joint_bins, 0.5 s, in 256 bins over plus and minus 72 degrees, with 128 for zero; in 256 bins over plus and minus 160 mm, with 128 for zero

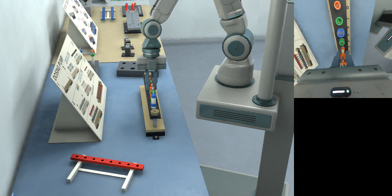R joints -1 17 35 132 4 31 -83, 346 234 123, -7 20 -98, -91 -41 -2, 17. Torso joints 501. Base. Camera -135 1564 844, 31 -82 -48, -94 -35 -1

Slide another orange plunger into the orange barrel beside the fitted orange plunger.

128 128 128 129 128 127 128 69 128 128 128 128
